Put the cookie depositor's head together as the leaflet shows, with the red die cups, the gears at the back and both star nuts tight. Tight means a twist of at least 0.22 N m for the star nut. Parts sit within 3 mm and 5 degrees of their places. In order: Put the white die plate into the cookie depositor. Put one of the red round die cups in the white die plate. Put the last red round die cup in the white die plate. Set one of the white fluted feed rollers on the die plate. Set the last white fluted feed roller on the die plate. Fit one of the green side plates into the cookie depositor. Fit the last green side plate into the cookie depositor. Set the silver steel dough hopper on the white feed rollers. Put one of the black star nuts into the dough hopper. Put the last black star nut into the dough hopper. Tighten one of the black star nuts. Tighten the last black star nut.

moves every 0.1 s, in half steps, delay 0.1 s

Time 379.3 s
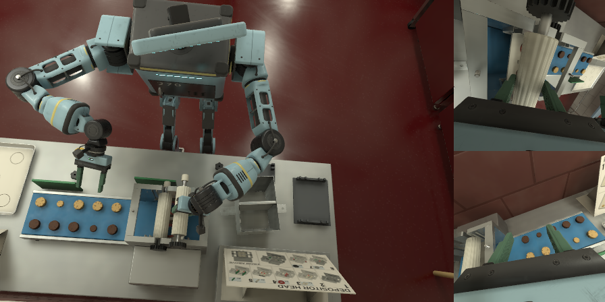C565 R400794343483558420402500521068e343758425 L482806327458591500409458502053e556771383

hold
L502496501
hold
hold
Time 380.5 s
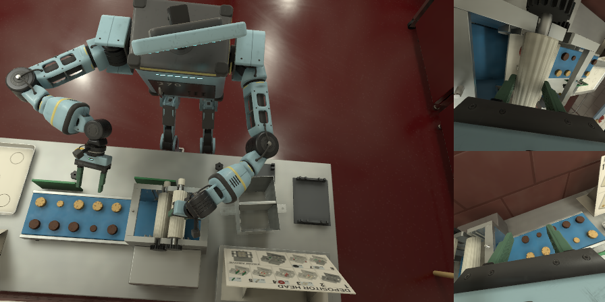C565 R400794343483558420402500521068e343758425 L480816326458591500409458502053e553775384

L502540501
L502538501
L502530501
L501522503
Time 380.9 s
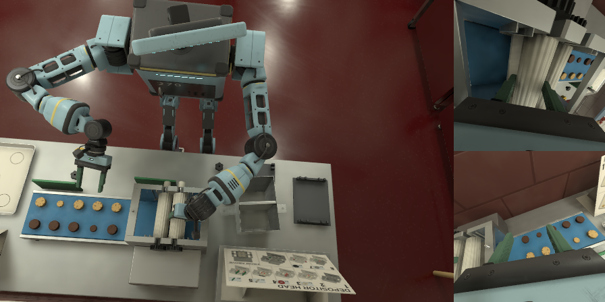C565 R400794343483558420402500521068e343758425 L480826326458591500409458502053e552780385

L501518503
L500506500
hold
hold
R500500500500500500468 L500500500500500500510
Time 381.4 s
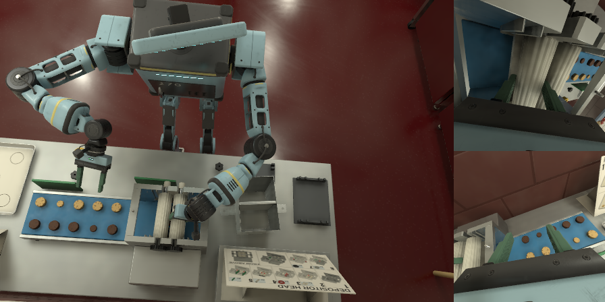C565 R400794343483558420402500521068e343758425 L480829326458591500409458502053e552781385

L500500500500500500505
hold
hold
hold
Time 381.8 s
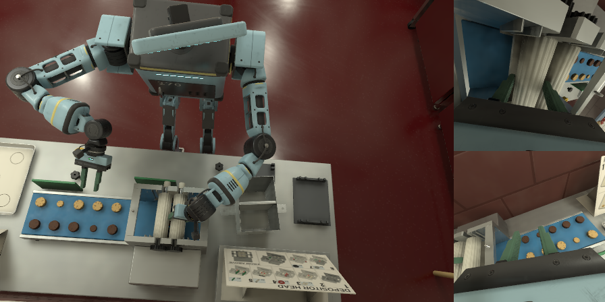C565 R400794343483558420402500521036e343758425 L480828326458591500409458502058e552781385

hold
R494504504503506499500 L506490500
R483516510509514495500 L515468500
R469530517516526494500 L522446498496500500500
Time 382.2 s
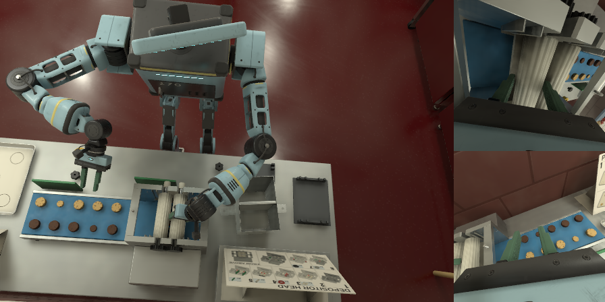C565 R399796344480560423403501526036e343758424 L481826326458591500409458502058e553780385

R456542523521538491500 L525434502488504504500
R450548527521546491500 L530424506476510505500
R446550530520554493500 L536410508463514511500
R450548531518558494500e516510476 L551416513454516511500
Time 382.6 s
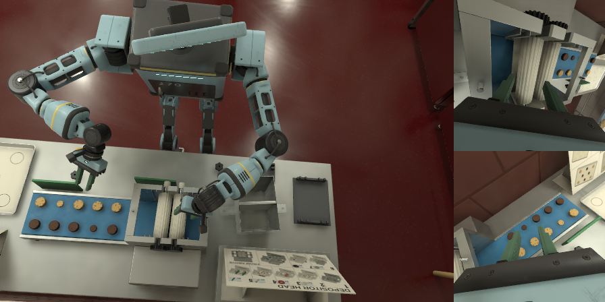C565 R388806349461572443417500556036e344761422 L487809327454588487412456516058e567775387

R453548530514560497500e517510475 L577440517449518507500e616490549
R451548529510560502500 L596460520449516503500
R448552530507560505500 L602472521450516501500
R443558533501560507500 L602478521451516499500
